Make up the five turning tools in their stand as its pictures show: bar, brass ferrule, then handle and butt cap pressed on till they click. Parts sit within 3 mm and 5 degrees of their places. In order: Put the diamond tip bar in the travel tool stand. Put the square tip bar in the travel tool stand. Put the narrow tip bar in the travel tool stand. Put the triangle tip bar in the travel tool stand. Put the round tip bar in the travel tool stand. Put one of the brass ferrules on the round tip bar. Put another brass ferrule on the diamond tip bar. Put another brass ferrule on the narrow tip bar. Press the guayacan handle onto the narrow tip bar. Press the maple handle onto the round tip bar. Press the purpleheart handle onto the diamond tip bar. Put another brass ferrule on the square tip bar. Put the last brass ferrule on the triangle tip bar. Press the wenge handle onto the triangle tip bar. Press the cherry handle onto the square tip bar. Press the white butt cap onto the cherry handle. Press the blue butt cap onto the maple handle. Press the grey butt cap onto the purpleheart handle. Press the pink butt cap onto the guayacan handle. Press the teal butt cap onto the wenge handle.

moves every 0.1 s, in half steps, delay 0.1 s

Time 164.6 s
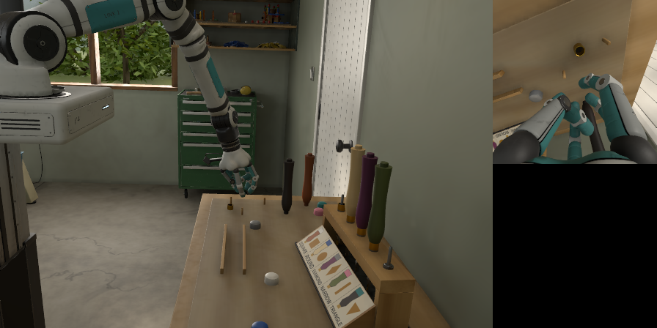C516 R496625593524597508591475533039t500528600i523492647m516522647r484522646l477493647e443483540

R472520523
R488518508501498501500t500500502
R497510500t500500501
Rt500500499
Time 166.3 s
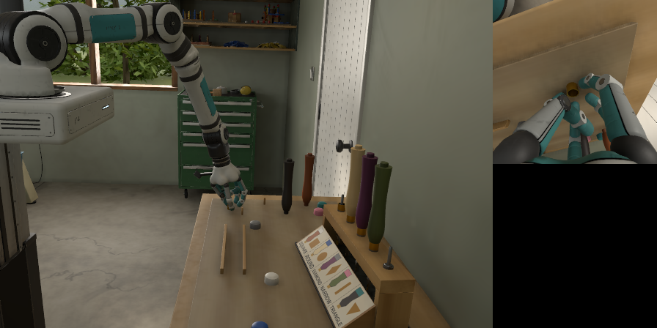C516 R491639597522597509591476535039t500528601i523492647m516522647r484522646l477493647e442495544

Rt500500499
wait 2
Ri497501500l503501500
Rt500500501
Rt500500502i497501500l503501500
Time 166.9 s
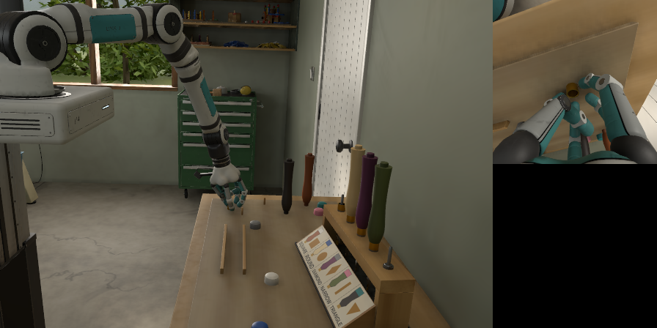C516 R491639597522597509591476535039t500528600i522493647m516522647r484522646l478493647e442495544

Rt500500501i497501500l503501500
Rt500500499i497501500l503501500
Ri497501500l503501500
Ri497501500l503501500
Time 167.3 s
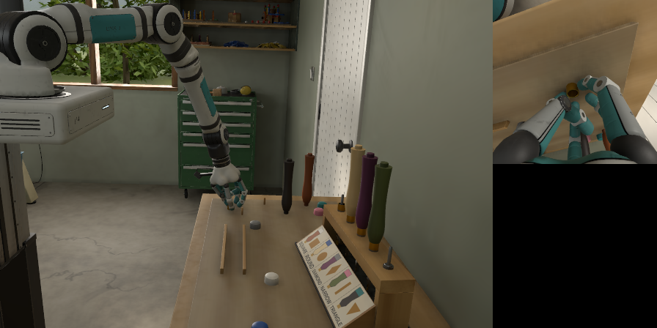C516 R491639597522597509591476535039t500528600i519494647m516522647r484522646l481494647e442495544

Ri497501500l503501500
Rt500500501i497501500l503501500
Rt500500502i497501500l504500500
Rt500500501i497501500
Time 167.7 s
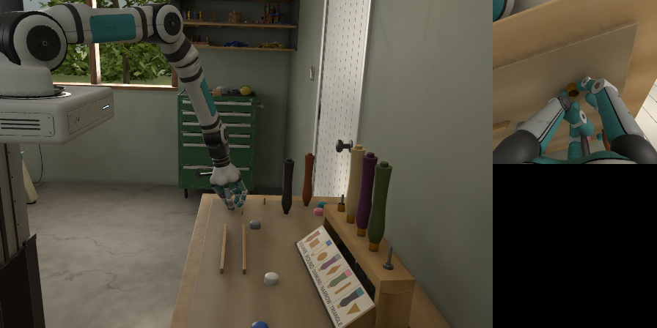C516 R491639597522597509591476535039t500528601i517495648m516522647r484522646l483495648e442495544

Rt500500499i496501499
R497498497i494501498l505500499
R497490497i492501496l507500498
R499480496i492500496l508500496
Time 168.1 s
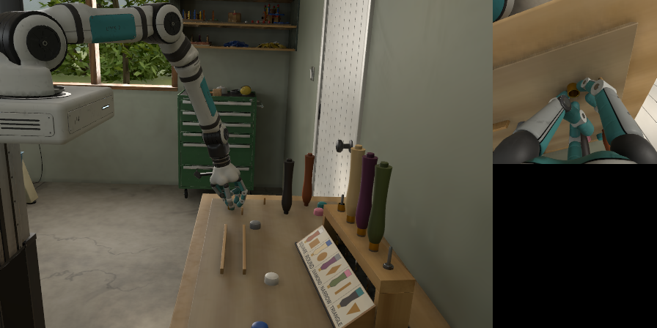C516 R491639597522597509591476535039t500529600i517496648m516522647r484522646l483495649e442494544

R501462486497500500500
R504442472496500501500
R509426448491500505500i496500498l504501498
R514418427488500508500i494500497l506502497
